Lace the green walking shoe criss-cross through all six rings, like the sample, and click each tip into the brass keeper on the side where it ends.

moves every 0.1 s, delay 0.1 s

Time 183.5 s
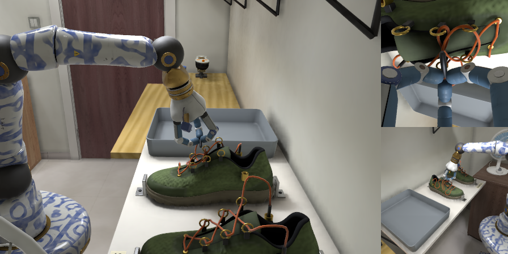C522 R515589441532592525415515550004t500490633i509506633m492505632e415533412

R514502495498486497500
R511502497499492498500
R507501498
R503500500
R501500500500500499500
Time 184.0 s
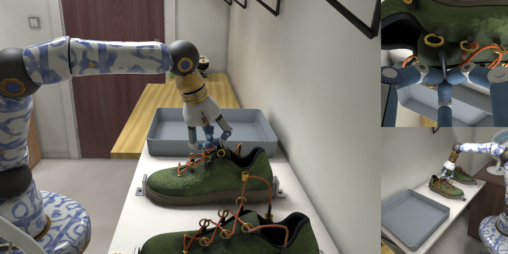C522 R520590439530591528410518539004t500490633i509506633m492505632e421537408

hold
hold
hold
R501500501
R503501501500501500500
R504502501
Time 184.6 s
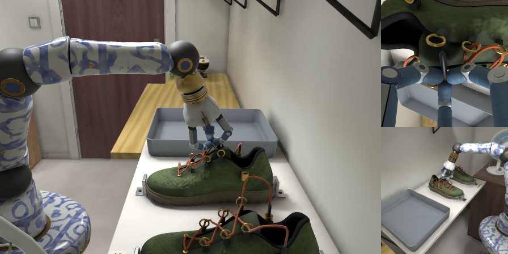C522 R521590440531591528410519539004t500490633i509506633m492505632e421537408

R505502501499501499500
R504502500
R503502500500501499500
hold
R500500499500501500500
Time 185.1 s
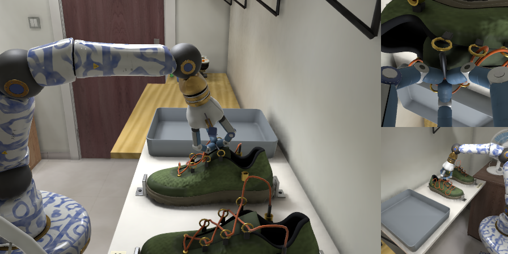C522 R523591440533591527411520540004t500490633i509506633m492505632e422538408

hold
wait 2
R500500498
R501500496
R501499494
R501498493500500499500
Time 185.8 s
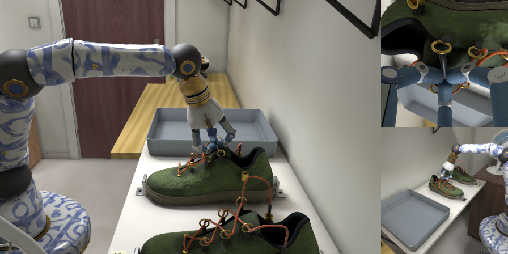C522 R523592439533591526411520540004t500490633i509506633m492505632e422538407

R501498492
R501497491501500499500
R502497491501500498500
R501497492
R500497494500500499500
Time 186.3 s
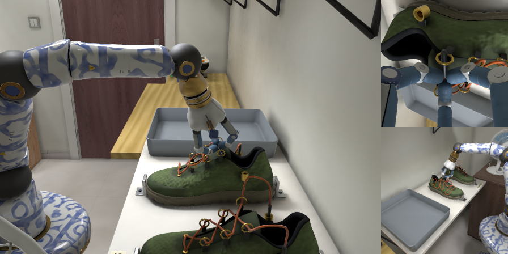C522 R524590434535590527411522541004t500490633i509506633m492505632e421538406

R501498495500500499500
R501499496
R500499498500501499500
hold
R499499500500500500500
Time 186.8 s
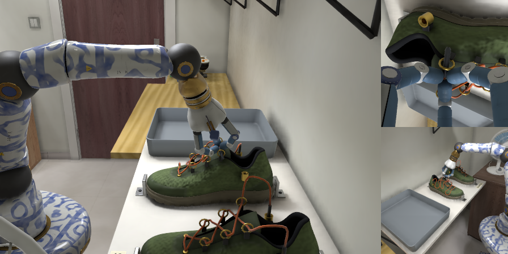C522 R524589432537589527412524541005t500490633i509506634m492505632e420538405

hold
hold
R500500500
hold
hold
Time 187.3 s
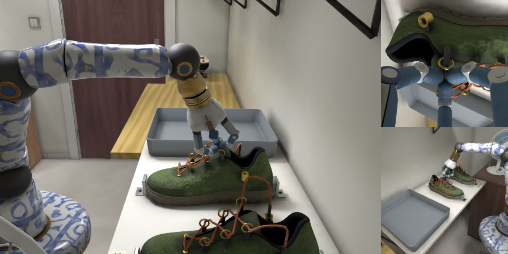C522 R524589432536589527412523541005t500490633i509506634m492505632e420538405

Rt500499499i500499498m498501500
Rt500496500i503501499m496502501
Rt500495499i504501499m495502500
Rt500496500m496502500
Ri502501500
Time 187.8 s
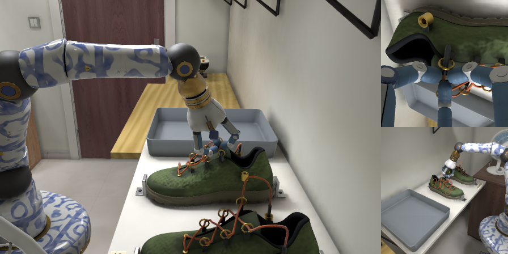C522 R524589432536589527412523541013t500485632i512507632m488507632e420538405

R500499500
R500497500
R500495499
R499492498
R498490497
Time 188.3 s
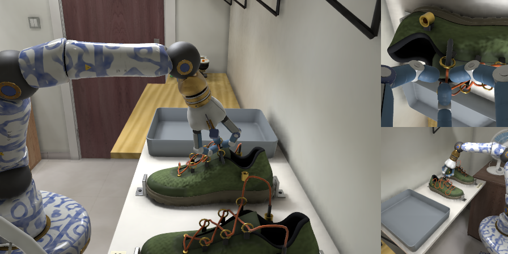C522 R524587432536589527412523541015t500484633i513508633m487508632e420538405

R498490495
R499491495
R499493496
R499496497
R499498499
